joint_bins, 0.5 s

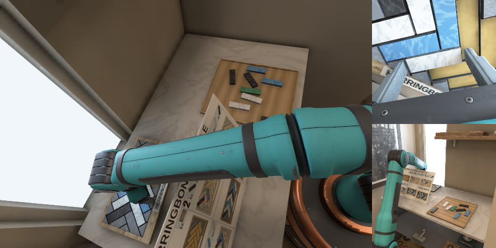R joints -10 25 87 0 68 150, 866 149 36, 0 0 -100, 65 -76 0, 88. Base. Camera 623 198 649, 22 -43 -88, -97 -21 -14

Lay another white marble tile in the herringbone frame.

144 116 133 128 136 121 185 128 128 128
